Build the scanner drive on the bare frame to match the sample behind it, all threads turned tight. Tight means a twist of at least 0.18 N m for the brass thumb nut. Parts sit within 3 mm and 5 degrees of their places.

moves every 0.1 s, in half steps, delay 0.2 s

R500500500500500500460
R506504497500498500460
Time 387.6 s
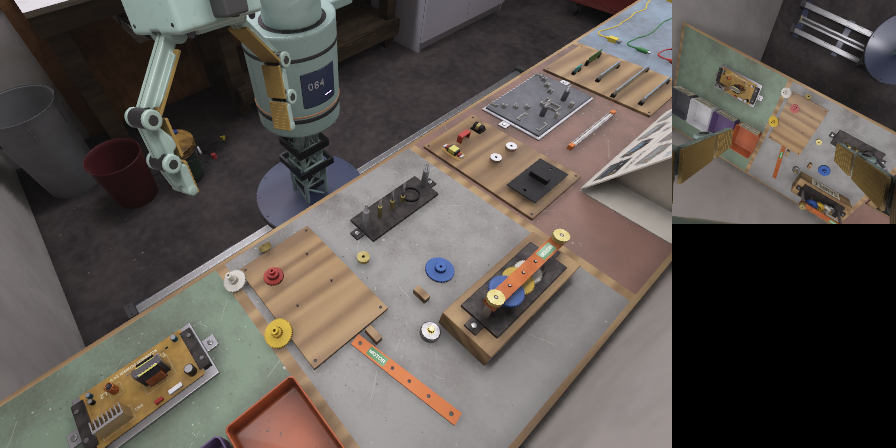C553 R465587344509596473552519584176e460433460

R513510494500494502460
R530522487503484504460
R551536479503476508460
R568548472506468509460
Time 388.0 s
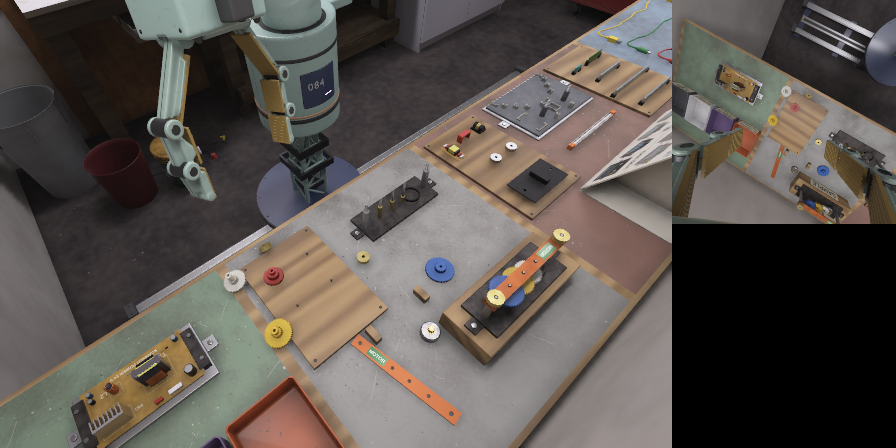C553 R469589342509596475546519587135e462435457

R578552470506464509460
R578554468505462507460
R580556468503462506460
R581556465503462506470
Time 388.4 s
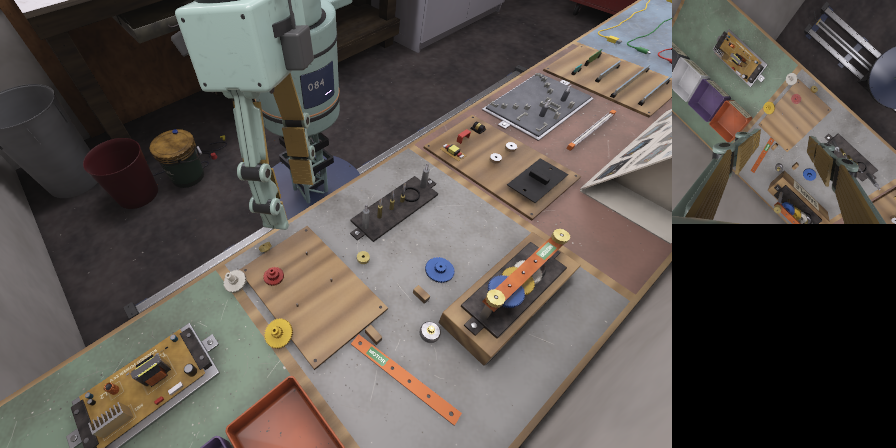C553 R485600336507598482520516597077e470443443

R582556467503462506500
R582556467503462506500
R580556468505464505500
R580556468505466505500
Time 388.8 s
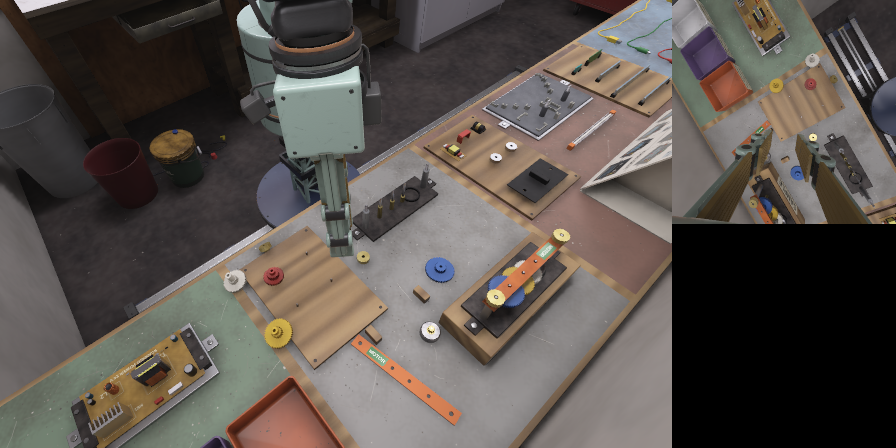C553 R502613328506599488490512599047e481454429

R579558466503466504500
R580558468500468502500
R578558468500472502500
R576562470502470502500
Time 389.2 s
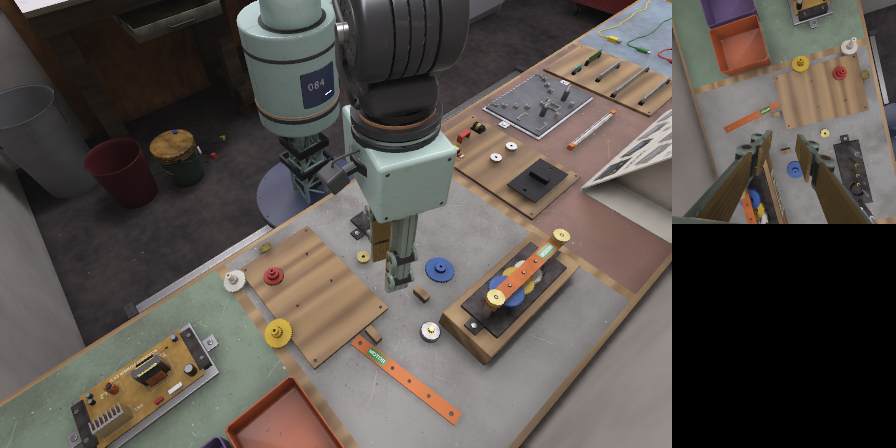C553 R520625321503600494465507593047e493468416

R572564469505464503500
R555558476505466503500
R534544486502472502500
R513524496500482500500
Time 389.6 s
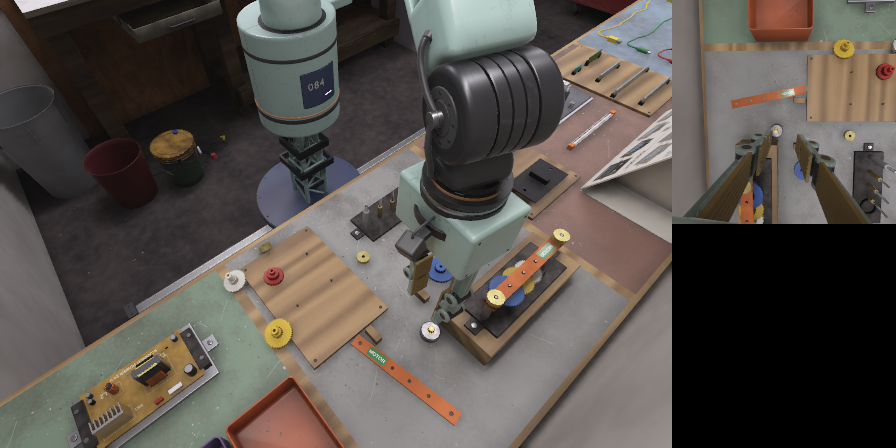C553 R535639315500600500442500582047e504485406

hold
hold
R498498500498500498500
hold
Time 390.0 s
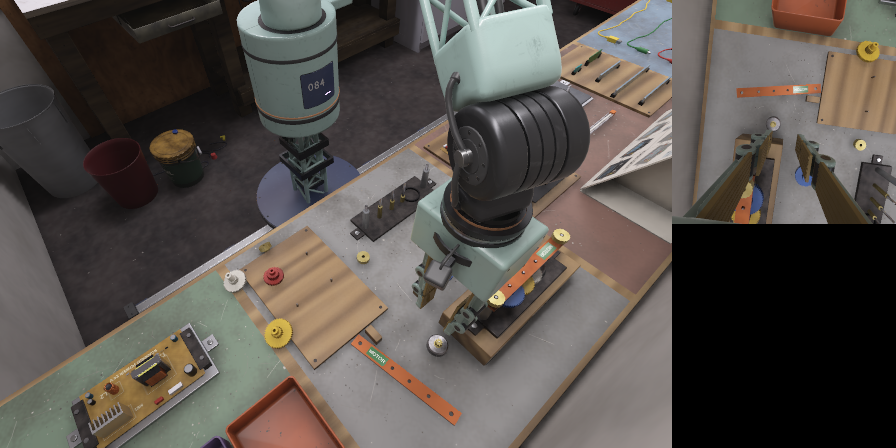C553 R537642314500600500436500577047e506488404

R502502487500494500500
R507500468500488500500
R509510450500478500500
R511520437500468500500
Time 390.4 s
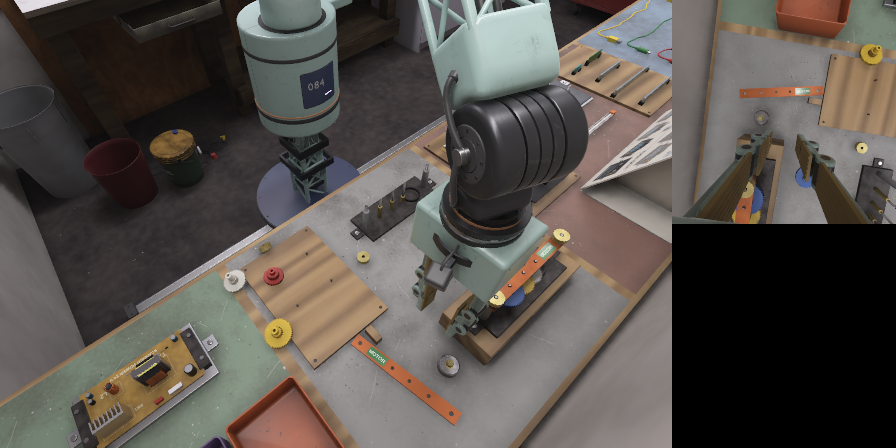C553 R538642309500600500431500572047e506490403

R509528448500468500500
R507530470498472498500
R502520489496482499500
hold
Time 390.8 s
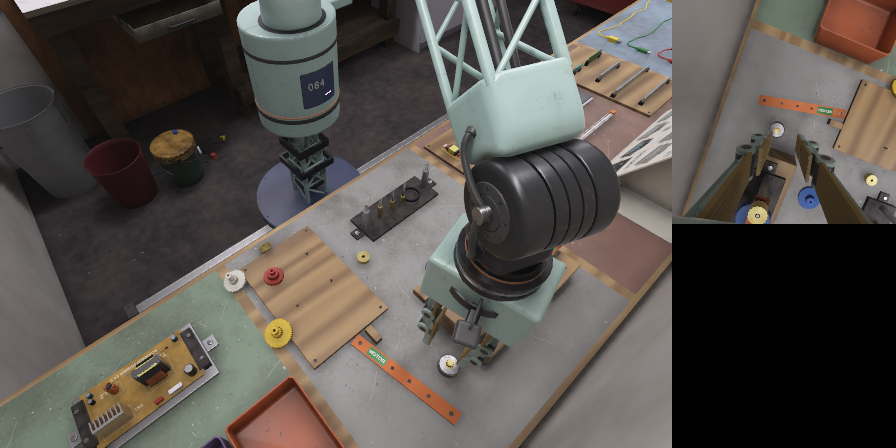C553 R539647301500600501416499555047e507502396

R500502500
hold
R502500500500500500500
R505510493
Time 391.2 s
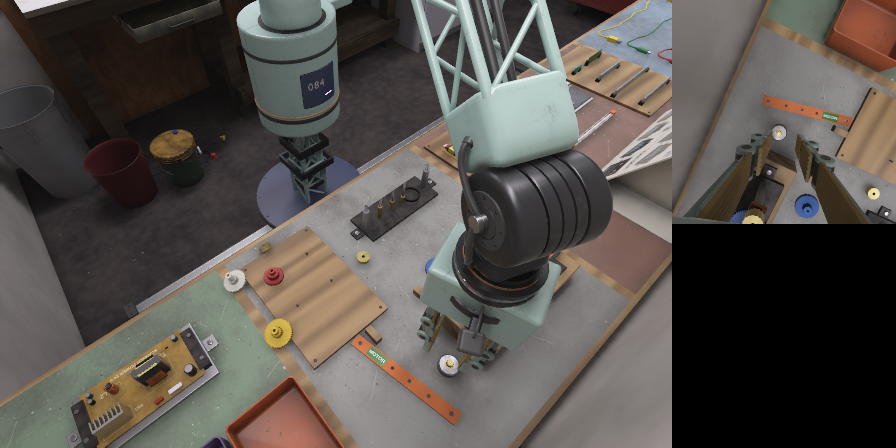C553 R539648300500600500416500554047e508502396

R507526481
R507536481
R504536489
R502520498
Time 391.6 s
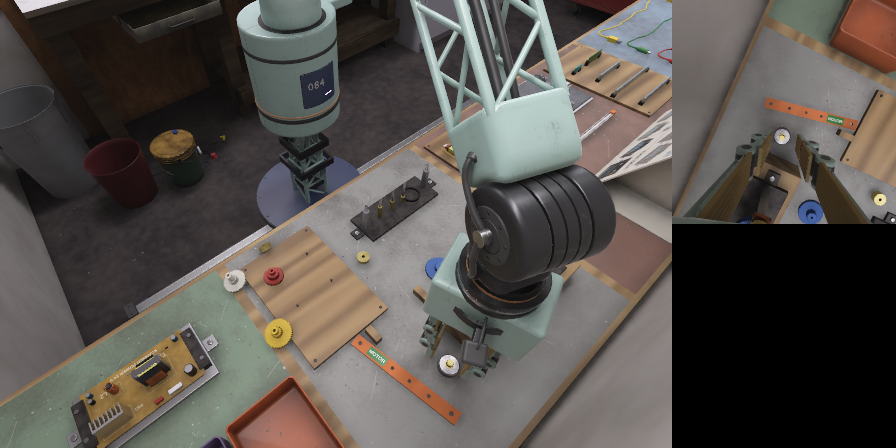C553 R541654297500600501416499554047e509508393

R500510500
hold
hold
R500500500500500500460
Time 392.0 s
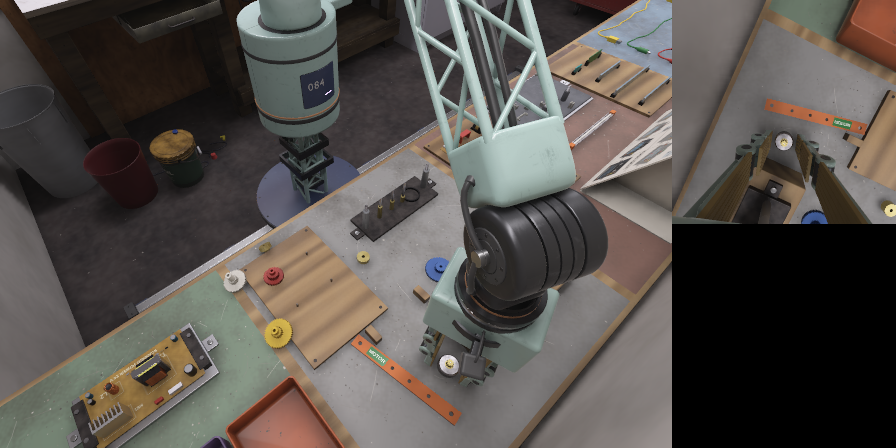C553 R541656297500600500416500554047e509509392

R500500500500500500460
R500500500500500500460
R500500500500500500460
R500500500500500500465
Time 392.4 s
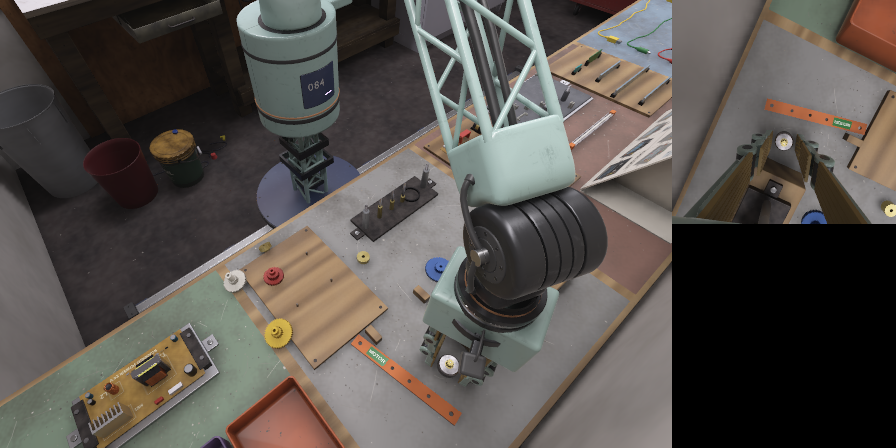C553 R541656297500600500416500554034e509509392

hold
hold
R500486500
R500466500
R500440502
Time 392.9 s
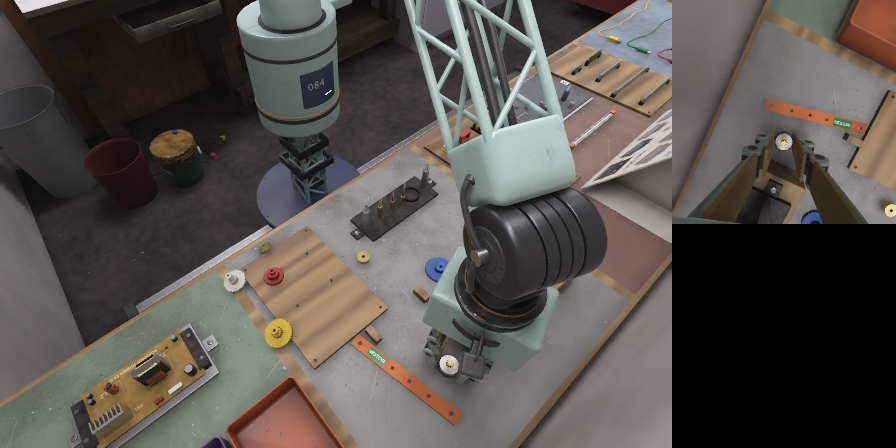C553 R541655297500600500416500554033e509509393

R501424504
R499422518500498500500
R497434541
R496450568502498500500
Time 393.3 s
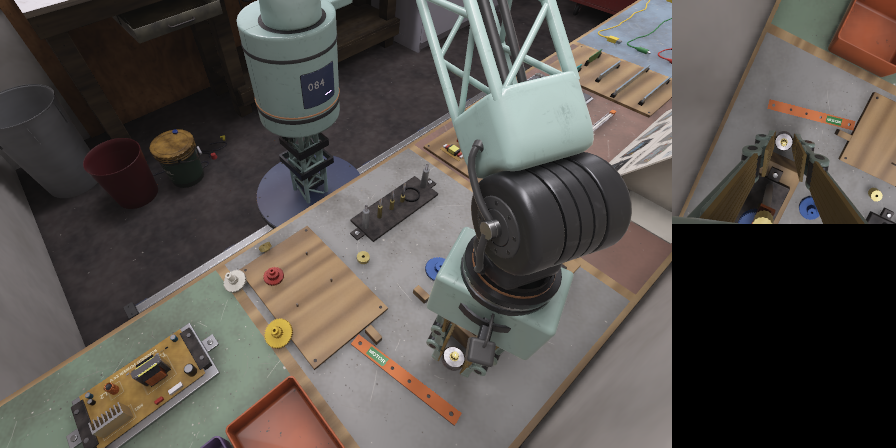C553 R541640299500600499415501553033e507499398

R495462586502496502500
R495476600504496501500
R495486607504496501500
R495494607504494501500
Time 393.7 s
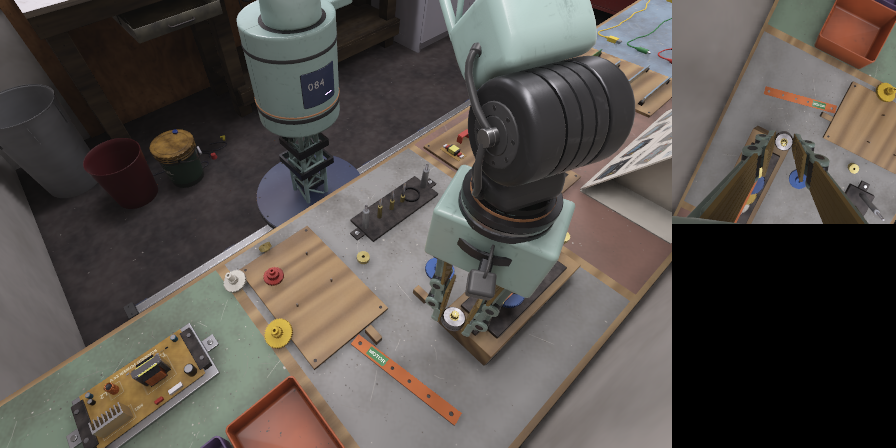C553 R540632317501600498414502551033e506480410

R494498605506494501500
R494500605506496501500
R495502607506496501500
R496500606504494501500
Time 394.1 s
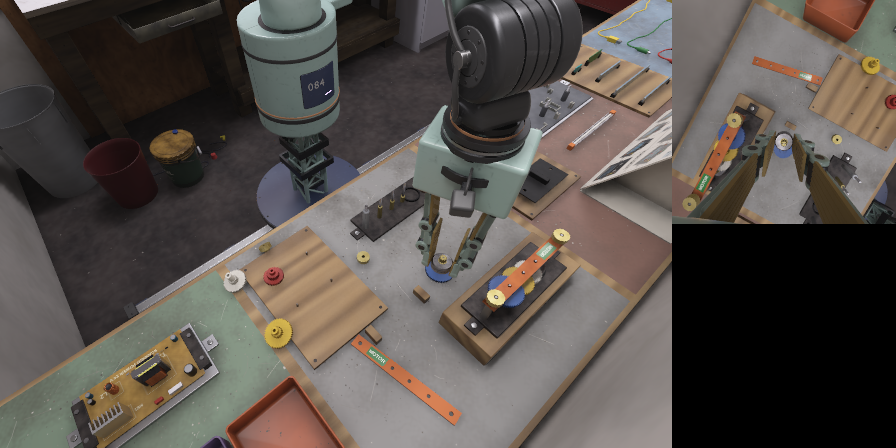C553 R538631340501600498412502548033e505466423

R494500605504494501500
R495500607506494501500
R495502607506492501500
R494504605504492501500
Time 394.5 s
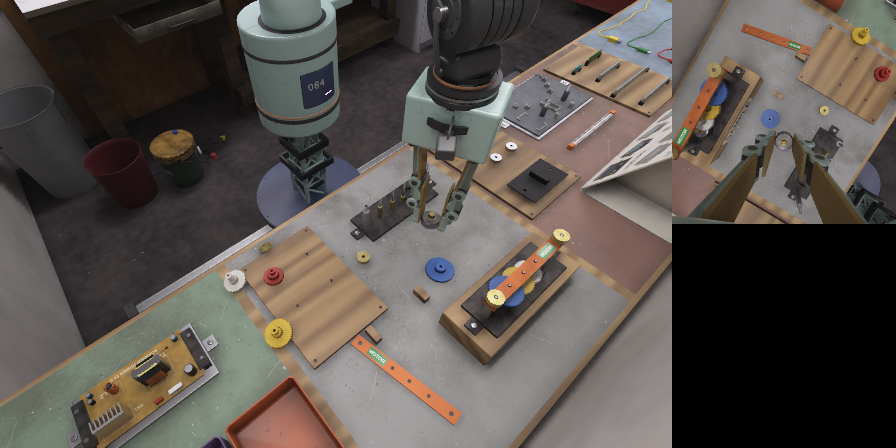C553 R537631363501600498410502544033e505456434

R494506605504494501500
R496514594506494501500
R496520572506494501500
R497532543
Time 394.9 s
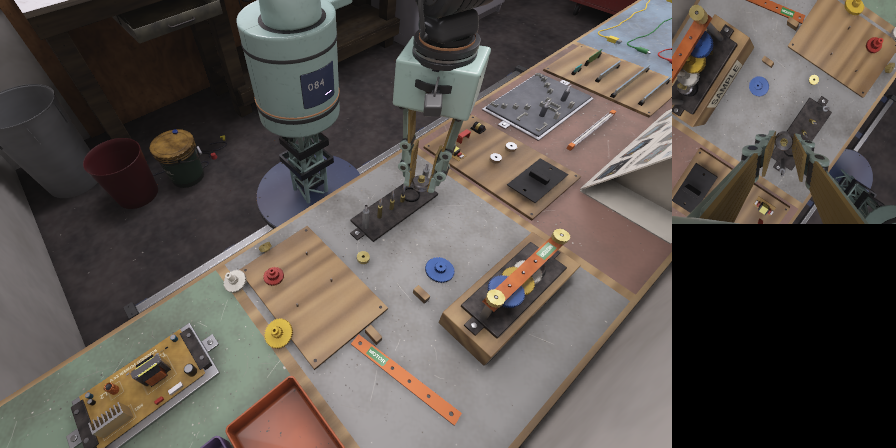C553 R536632383501600498408502540033e506449445

R499542518504498501500
R500552502
R502556498
R500550500
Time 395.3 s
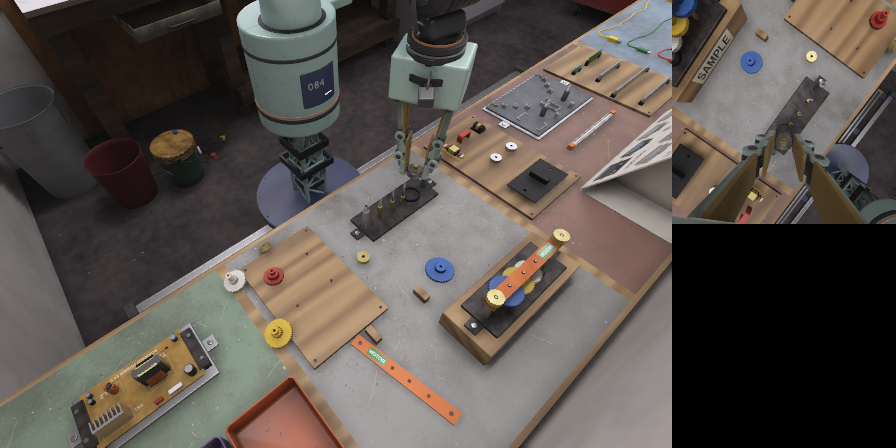C553 R536641391500600501407500538033e510453441

R500542500
R500526500
R500510500
hold
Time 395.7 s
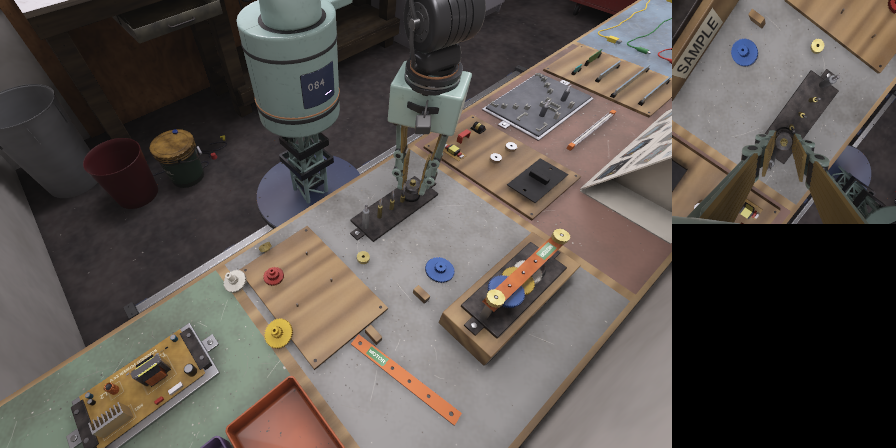C553 R536650391500600501407500538033e513459435

hold
R500502500
R500508500
R500512500
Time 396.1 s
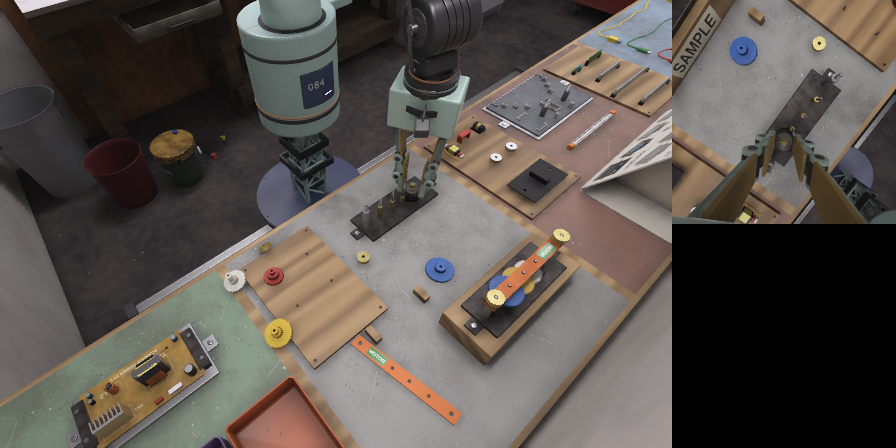C553 R536651391500600500407500538033e513459435

R500514500
R500512500
hold
hold
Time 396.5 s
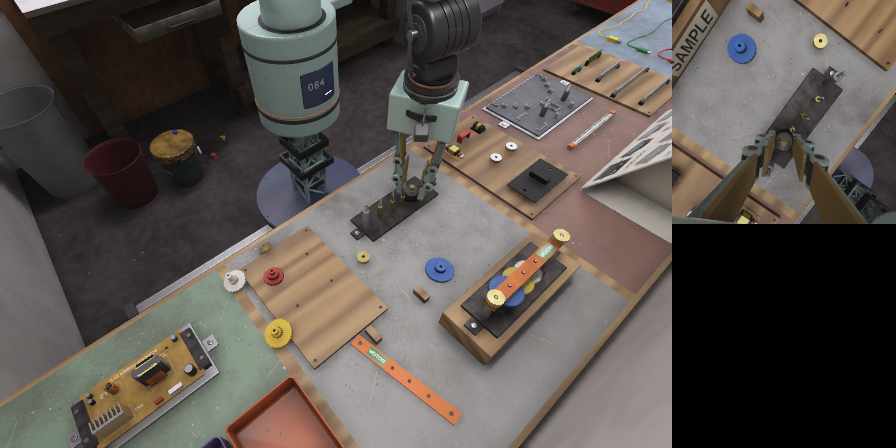C553 R536654391500600500407500538033e514461433

R500504500500500500510
R500502500500500500509
hold
hold
hold
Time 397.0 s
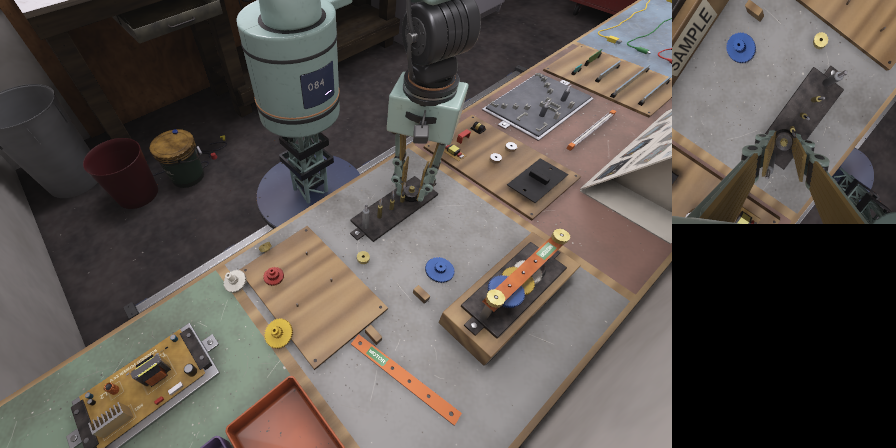C553 R536654391500600500407500538040e514461433

hold
R500488500
R500466500
R495446497495496497500
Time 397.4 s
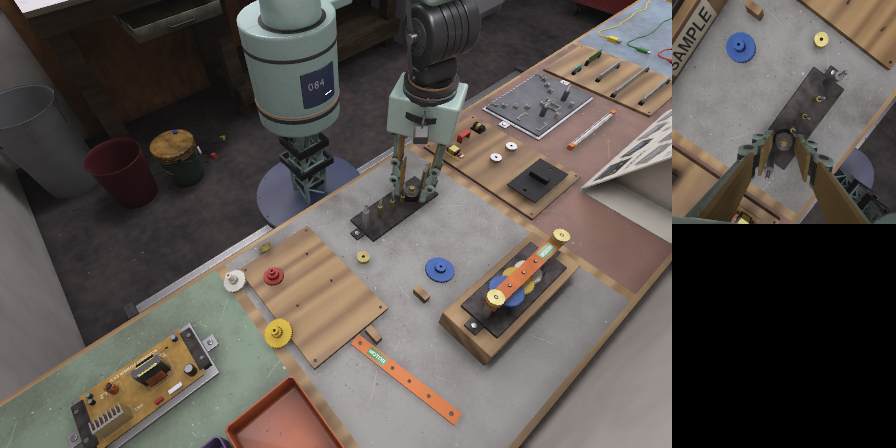C553 R536652391500600500407500538043e514460433

R489442494489492494500
R469448483483490493500
R443458467479490494500
R421470455479494494500
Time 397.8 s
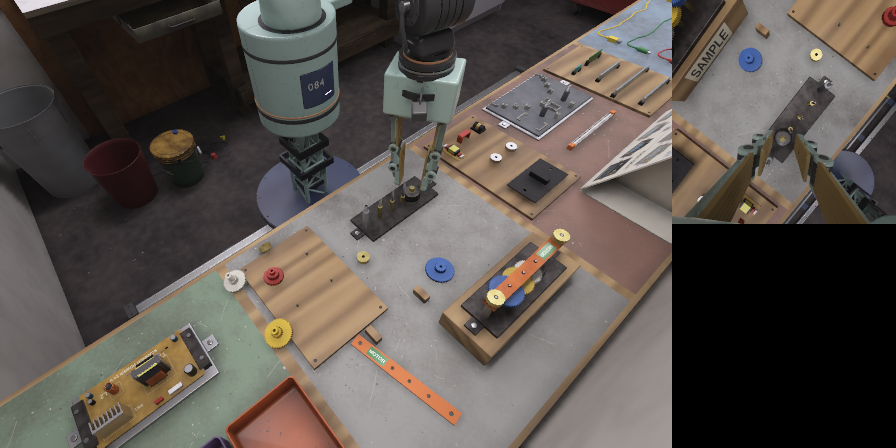C553 R533641389504600492406506533043e506451442

R410482449481500495500
R405490446484502499500
R405496444484504501500
R403498444484502501500
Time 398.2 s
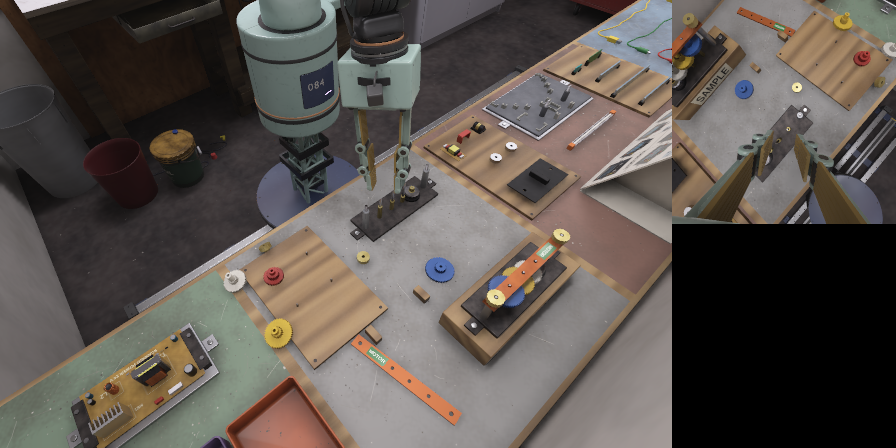C553 R514636379508597478406515529043e492446443

R399498445482500503500
R392498442480500503500
R390496440479500506500
R395498443479500506500
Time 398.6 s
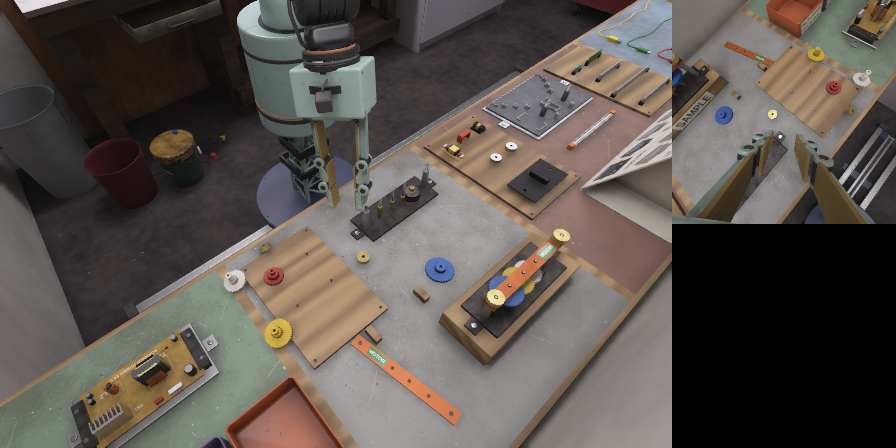C553 R494636367507594466406518528043e480447439

R401500444479498506500
R401500444479498508500
R403500444481502507500
R403502444481502507500
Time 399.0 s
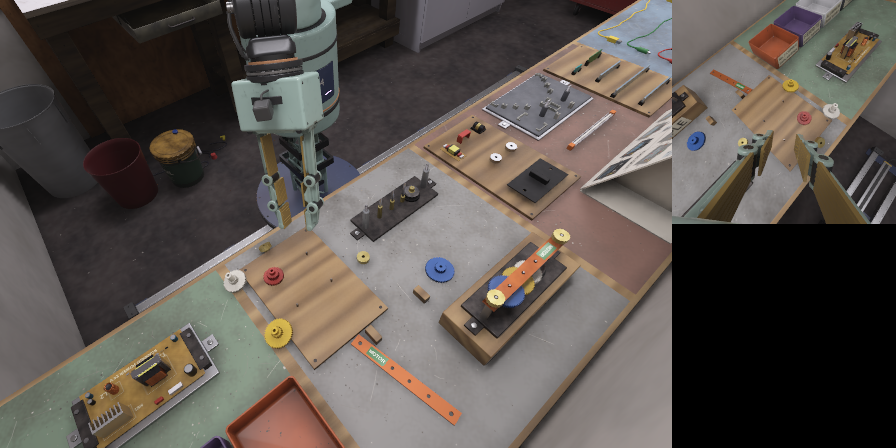C553 R472636355506588453404519523043e466449433

R403506444481500507500
R409512445481496507500
R418520452479492510500
R439528464481490509500
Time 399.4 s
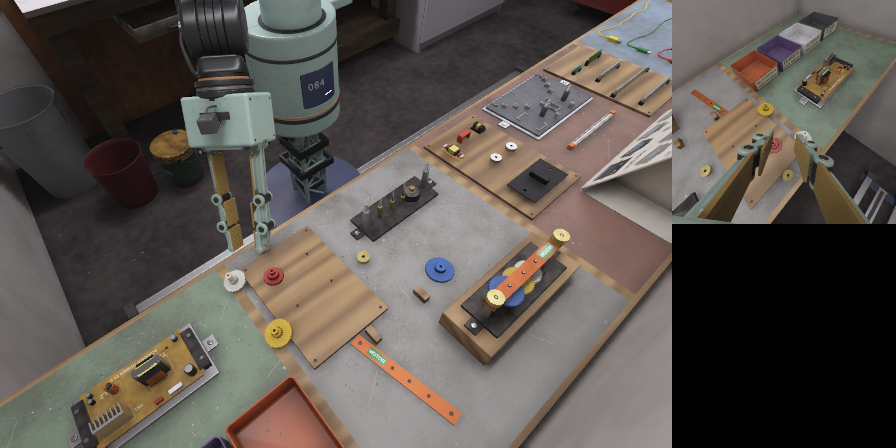C553 R451637343503582442403518519043e451455427

R468534481487490506500
R491528494491492504500
hold
R502504500
